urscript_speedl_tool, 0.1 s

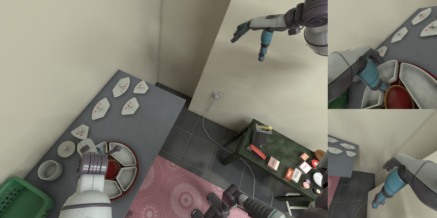R 396 490 587, 0 100 0, -64 0 77, 119, tips 21 -14 152, 30 130 154, 6 130 155. L -265 825 204, 0 100 0, 73 0 -68, 71, tips 22 -12 153, 33 -104 155, 9 -103 155. Base. Camera 898, 6 87 48, 100 -7 0

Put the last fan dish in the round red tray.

speedl(in_tool([0.000, 0.000, 0.000, 0.00, 0.00, 0.00]), a=5) # right
rq_move(0) # right
set_thumb([0.000, 0.000, 0.000]) # right
set_index([0.000, 0.000, 0.000]) # right
set_middle([0.000, 0.000, 0.000]) # right
speedl(in_tool([-0.001, 0.004, 0.050, 0.00, 0.00, 0.00]), a=5) # left
rq_move(135) # left
set_thumb([0.000, 0.000, 0.000]) # left
set_index([0.000, 0.000, 0.000]) # left
set_middle([0.000, 0.000, 0.000]) # left
set_base([0.000, 0.000, 0.00])
